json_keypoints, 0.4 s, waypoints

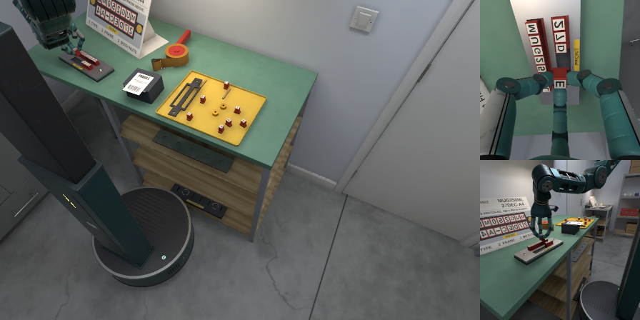R 367 431 995, 9 4 -99, -71 70 -4, 14, tips 0 -17 152, 15 9 153, -9 5 150. Base. Camera -354 -683 1836, 52 21 -82, 44 -90 5
{"arm": {"points": [355.8, 426.0, 1113.9, 379.0, 418.9, 995.1, 354.8, 442.6, 993.9], "thumb": [0.0, -17.4, 152.4], "index": [15.3, 8.8, 152.9], "middle": [-9.2, 5.3, 150.1]}, "base": [0.0, 0.0, 0.000]}

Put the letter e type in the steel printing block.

{"arm": {"points": [352.4, 433.6, 1101.9, 370.5, 425.8, 983.1, 354.9, 438.3, 981.6], "thumb": [0.0, -12.6, 150.4], "index": [9.5, 4.9, 150.3], "middle": [-8.7, 5.3, 149.7]}}
